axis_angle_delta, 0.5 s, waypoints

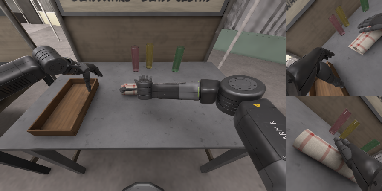R 651 9 18, 31 0 -95, 95 0 31, 30, tips 56 103 76, 27 143 97, 5 153 102, -18 145 97, -40 123 85. L 607 258 129, 13 -4 -99, -96 25 -14, 95, tips 15 8 124, 21 -101 126, 4 -102 125, -13 -102 122, -28 -101 104. Base. Head 0 36. Camera 161 2 472, 71 0 -71, 0 -100 0

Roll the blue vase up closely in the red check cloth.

right position: -6.9 0.1 -0.9; rotation: -0.83 -0.15 0.54 0.1; gripper: 2.9; thumb: 0.0 0.1 -0.2; index: 0.0 0.0 0.1; middle: 0.0 0.0 0.0; ring: 0.0 0.0 0.0; little: 0.0 0.0 0.0
left position: -0.1 0.0 0.0; rotation: -0.21 -0.97 0.11 0.1; gripper: 9.5; thumb: 0.0 0.0 0.0; index: 0.0 -0.1 0.0; middle: 0.0 0.0 0.0; ring: 0.0 0.1 0.0; little: 0.0 0.1 0.0
base: 0.0 0.0 0.0
